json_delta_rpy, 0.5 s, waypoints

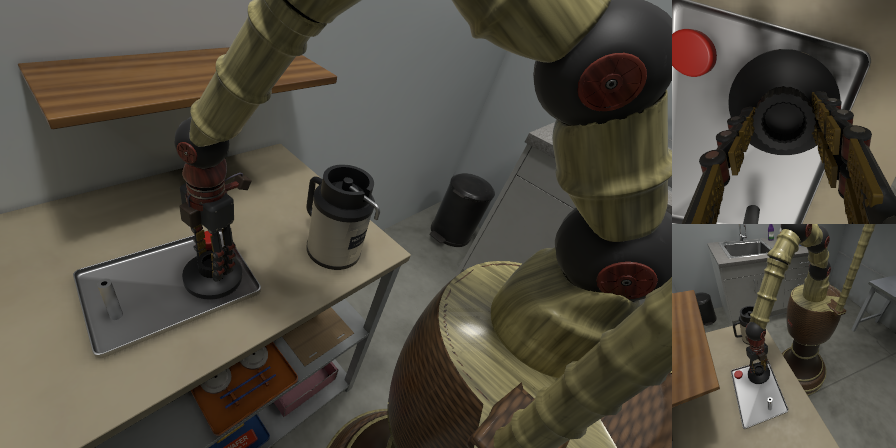R 555 293 849, 1 0 -100, -98 -21 -1, 54. Base. Camera 37 513 1454, 51 -56 -65, -64 -76 16

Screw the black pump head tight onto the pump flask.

{"arm": {"position": {"x": -21.8, "y": -92.7, "z": 163.3}, "rotation": {"roll": -0.1, "pitch": -0.4, "yaw": 28.6}, "grip": 0.34}, "base": {"forward": 0.2, "left": 0.1, "turn_left": 0.0}}
